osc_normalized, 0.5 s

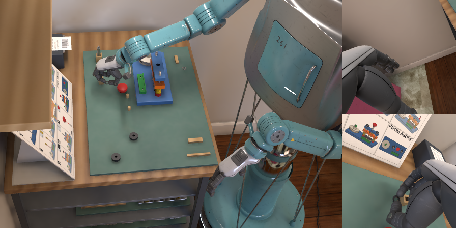R 465 -460 836, 0 0 -100, 59 -81 0, 3, tips 18 33 106, 19 59 108, 6 43 66. L 390 124 921, 0 0 -100, -100 0 0, 96, tips 15 12 123, 21 -106 124, 4 -106 125. Base. Camera 1028 626 2105, -41 -51 -76, -83 55 8

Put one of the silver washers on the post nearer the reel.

[-0.429, 0.045, 0.377, -0.008, 0.001, 0.622, 1.00, 0.000, 0.000, 0.000, 0.000, 0.000, 0.000, 0.000, 0.003, -0.007, 0.000, 0.000, 0.000, 0.000, 0.000, 0.000, -1.00, 0.000, 0.000, 0.000, 0.000, 0.000, 0.000, 0.000, 0.000, 0.000, 0.000, 0.000, 0.000]
